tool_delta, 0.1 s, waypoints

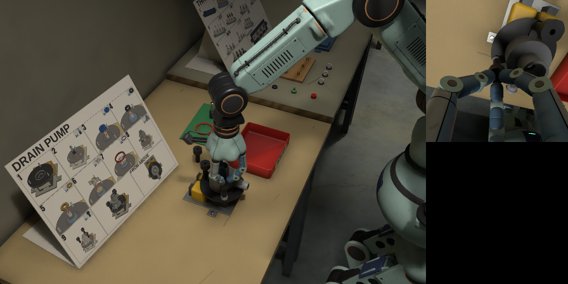R 33 844 845, 0 100 0, 61 0 79, 8, tips 0 -12 146, 10 6 147, -10 6 146. Base. Camera 976, 0 65 76, 100 -1 0

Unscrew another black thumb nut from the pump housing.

R500500504500500546501t500501500i500500500m500501500 B500500500
